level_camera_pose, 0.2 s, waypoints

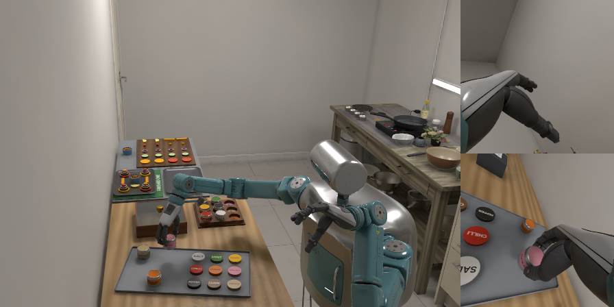R -206 962 1455, -1 100 0, -56 0 -83, 43, tips 15 18 124, 24 77 125, 6 76 125. L 195 591 931, -76 46 -47, 38 89 27, 96, tips 15 12 123, 21 -106 124, 4 -106 125. Base. Camera 1059, 1 38 92, 100 -3 0
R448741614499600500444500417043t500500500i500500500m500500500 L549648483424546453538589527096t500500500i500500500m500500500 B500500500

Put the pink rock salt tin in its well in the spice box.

R461739637500600500444500417029t501518496i499490498m500490497 L549647483 B499500500
